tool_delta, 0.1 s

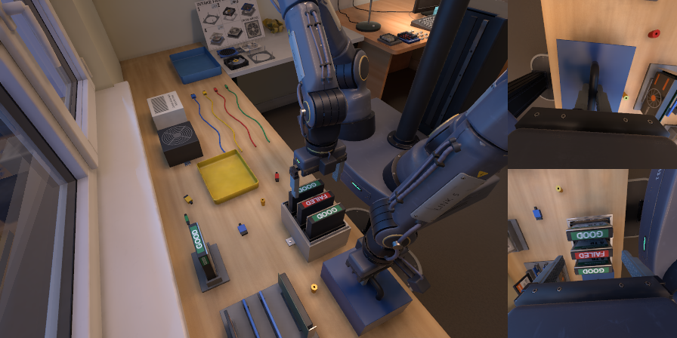R 112 541 475, 0 100 0, 92 0 40, 110. L 206 656 280, 0 100 0, -92 1 -40, 13. Base. Camera 751, -6 71 71, 100 9 0

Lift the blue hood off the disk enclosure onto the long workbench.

R497500512 L499500500499500500540 B500500500
